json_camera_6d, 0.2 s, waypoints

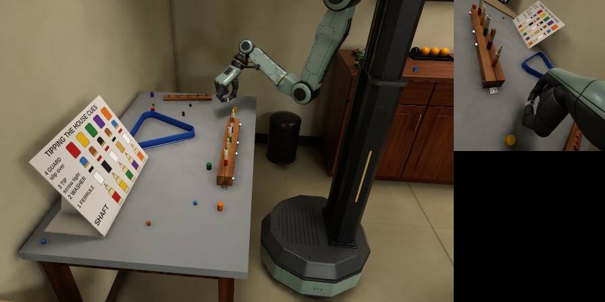R -2 -239 1593, -4 84 55, -81 29 -51, 1, tips 22 41 128, 25 68 130, 8 54 75, -13 51 67. Base. Camera 767, 1 -83 -55
{"arm": {"position": [-0.002, -0.239, 1.593], "rotation": [0.587, 0.464, -0.664, -0.809, 0.295, -0.509], "gripper": 0.001, "thumb": [0.022, 0.041, 0.128], "index": [0.025, 0.068, 0.130], "middle": [0.008, 0.054, 0.075], "ring": [-0.013, 0.051, 0.067]}, "base": [0.000, 0.000, 0.000]}

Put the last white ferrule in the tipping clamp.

{"arm": {"position": [0.007, -0.227, 1.540], "rotation": [0.589, 0.454, -0.669, -0.807, 0.292, -0.513], "gripper": 0.000, "thumb": [0.023, 0.045, 0.126], "index": [0.025, 0.065, 0.129], "middle": [0.008, 0.054, 0.076], "ring": [-0.013, 0.051, 0.067]}, "base": [0.000, 0.000, 0.000]}
